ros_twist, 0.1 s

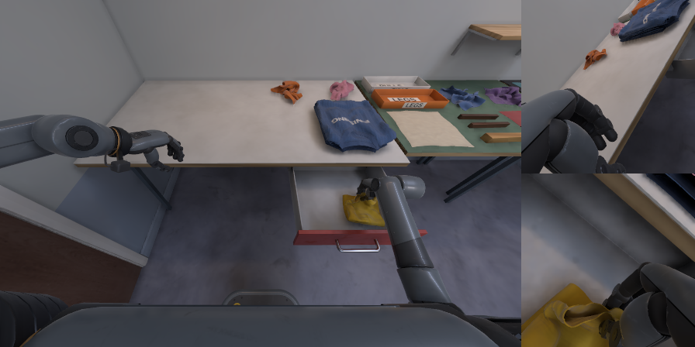R 518 -437 692, -12 0 -99, 99 0 -12, 0, tips 16 45 120, 24 57 125, 6 56 124, -13 51 121. L 475 261 971, 10 -6 -99, -86 50 -11, 26, tips 17 -25 123, 25 -68 125, 6 -68 124, -14 -68 121. Base. Head 0 52. Camera 125 0 1359, 62 0 -78, 0 -100 0

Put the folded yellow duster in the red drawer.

right_twist: {linear: {x: 0.031, y: 0.001, z: 0.003}, angular: {x: 0.00, y: -0.10, z: 0.00}}
right_gripper: {position: 0.000}
right_thumb: {thumb_x: -0.012, thumb_y: -0.109, thumb_z: 0.072}
right_index: {index_x: 0.009, index_y: 0.086, index_z: 0.034}
right_middle: {middle_x: 0.000, middle_y: 0.054, middle_z: 0.014}
right_ring: {ring_x: 0.001, ring_y: 0.051, ring_z: 0.000}
left_twist: {linear: {x: 0.000, y: 0.000, z: 0.000}, angular: {x: 0.00, y: 0.00, z: 0.00}}
left_gripper: {position: 0.026}
left_thumb: {thumb_x: 0.000, thumb_y: 0.000, thumb_z: 0.000}
left_index: {index_x: 0.000, index_y: 0.000, index_z: 0.000}
left_middle: {middle_x: 0.000, middle_y: 0.000, middle_z: 0.000}
left_ring: {ring_x: 0.000, ring_y: 0.000, ring_z: 0.000}
cmd_vel: {linear: {x: 0.000, y: 0.000}, angular: {z: 0.00}}
head: {pan: 0.00, tilt: 0.00}
